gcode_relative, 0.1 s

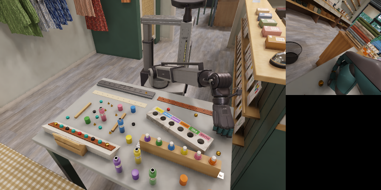R 688 453 -5, -1 1 -100, 94 34 0, 0, tips 18 37 104, 20 57 103, 6 33 81, -8 30 73, -17 31 64. Base. Camera 1221 309 581, -73 -29 -62, -34 94 -5

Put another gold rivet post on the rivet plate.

G91 G1 X-0.4 Y-0.8 Z2.3
M100 (middle) 0.0 -0.1 -1.3
M100 (ring) 0.1 -0.4 -1.2
M100 (little) 0.3 0.1 -1.2
